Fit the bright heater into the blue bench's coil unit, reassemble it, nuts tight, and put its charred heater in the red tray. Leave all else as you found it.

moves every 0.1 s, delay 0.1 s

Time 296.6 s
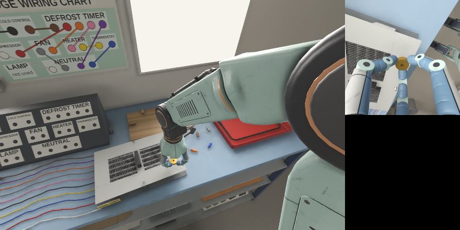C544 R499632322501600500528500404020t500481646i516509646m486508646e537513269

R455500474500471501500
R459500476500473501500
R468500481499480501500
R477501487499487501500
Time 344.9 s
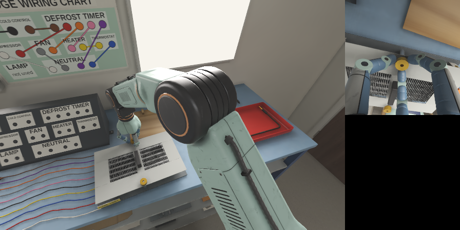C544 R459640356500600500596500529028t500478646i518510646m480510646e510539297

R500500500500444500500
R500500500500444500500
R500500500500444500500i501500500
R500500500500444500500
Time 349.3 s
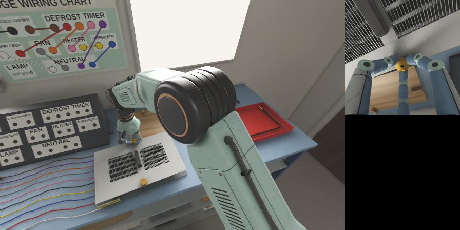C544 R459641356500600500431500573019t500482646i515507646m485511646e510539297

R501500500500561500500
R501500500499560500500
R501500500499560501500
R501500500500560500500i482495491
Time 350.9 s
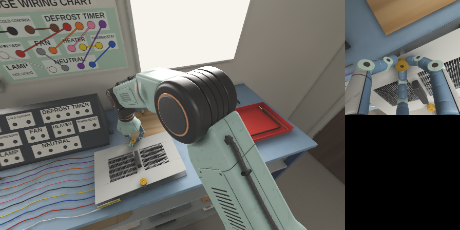C544 R459641356500600500579500438019t500482646i514508646m484510646e510539297

Rt500509496i487496494m511492494
R499500499500497500500t500503499i495499498m504497498
R499500499500491500500t500499500i501500500m499500500
R500500498500472500500t500497500i503501500m497501500
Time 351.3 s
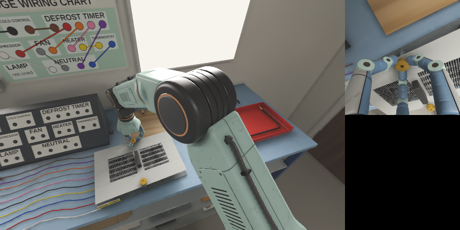C544 R459641356500600500582500443022t500481646i515509646m483510646e510539297

R500500499500453500500t500497500i502501500
R500500500501445500500
R500500500501444500500t500500499m499501500
R500500500500444500500t500501500
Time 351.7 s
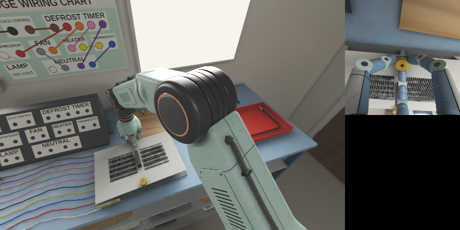C544 R459641356500600500599500515027t500478646i517510646m481511646e510539297

R500500500500444500500
R500500500500443500500
R500500500500444500500
R500500500500443500500
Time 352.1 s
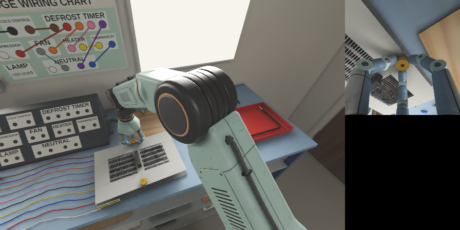C544 R459641356500600500556500583027t500479646i518511646m481511646e510539297

R500500500500443500500
R500499500501444500500
R500500500501444500500
R500500499500443500500i499499499
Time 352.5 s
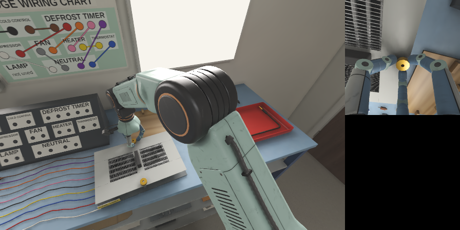C544 R459640356500600500475500597027t500479646i518511646m481511646e511539297

R500500500500444500500
R500500500500444500500
R500500500501444500500
R500500500501444500500
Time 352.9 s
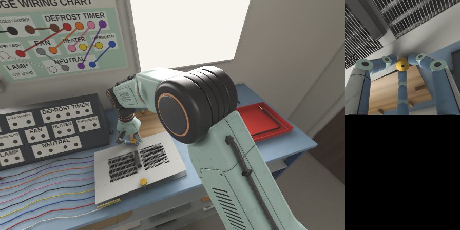C544 R459641356500600500412500547026t500479646i517510646m481511646e511539297

R500499500501443499500t500499500i502501500
R500500500500444499500
R500500500500444500500
R500500500500443500500t500499500i502501501m499500500
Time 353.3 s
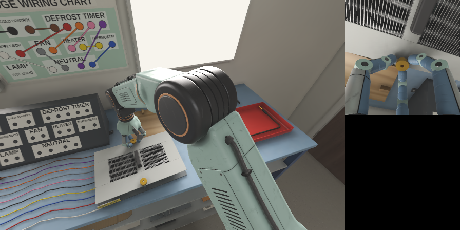C544 R459640356500600500406500465028t500478646i519511646m481511646e511539297

R500499500501444500500
R500500500501444500500t500499500
R500500500500443500500
R500500500500444500500
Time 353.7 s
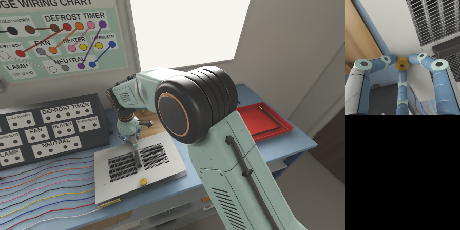C544 R459640356500600500463500407030t500477646i520512646m480511646e511539297

R500500500501444500500
R500500500501444500500
R500500500500447500500
R500500500500468500500
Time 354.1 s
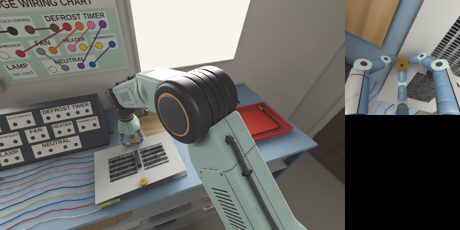C544 R459640356500600500544500410030t500477646i520512646m480511646e511539297

R500500500500489500500
hold
hold
R500500500500501500500t500504500i496498500m504498500
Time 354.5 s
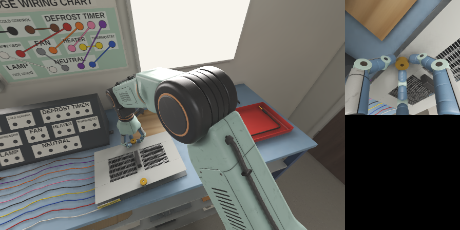C544 R459640356500600500552500415030t500477646i520512646m480511646e511539297

R500500500500503500500
R500500500500508500500i496497500m504498500
R500500500500516500500t500499500i496497500m504498500
R500500500500534500500i496497500m504497500
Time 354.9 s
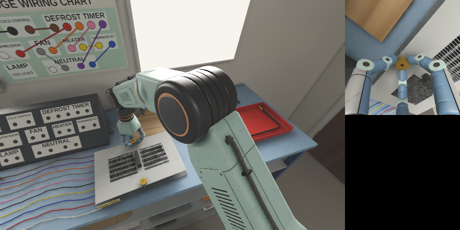C544 R459640356500600500541500409023t500480646i516509647m484510647e511539297

R500500500500551500500t500505498i494497497m505496497
R500500500500557500500t500511496i489495493m511492493
R500500500500559500500t500515494i483493490m516489490
R500500500499560500500
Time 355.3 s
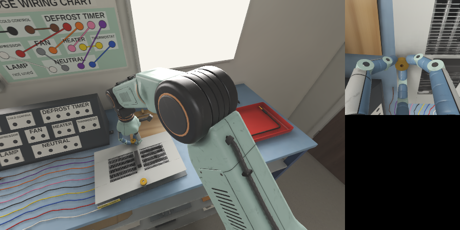C544 R459641356500600500462500407020t500482646i515507646m485510646e511539297

R500499500499560500500
R500499500500561500500t500512495i484494492
R500499500500560500500m515488490
R500499500499559500500
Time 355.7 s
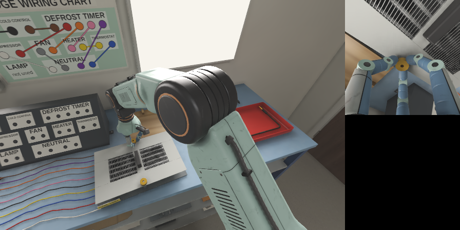C544 R459640356500600500404500472019t500482646i515507646m485510646e511539297

R500499500499559500500
R500499500500560500500
R500499500500560500500i483495491m515487490
R501499500500560501500
